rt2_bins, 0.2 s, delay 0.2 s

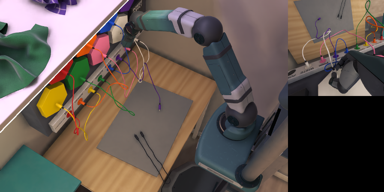R 697 -186 443, 60 -61 -51, -1 63 -78, 2, tips 19 33 108, 18 56 108, 6 45 63. Base. Camera 95 682 1493, 27 -48 -83, -86 -51 1

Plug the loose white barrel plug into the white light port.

0 130 129 128 127 130 129 255 128 128 128 128 128 128 128 128 128 128 128 128
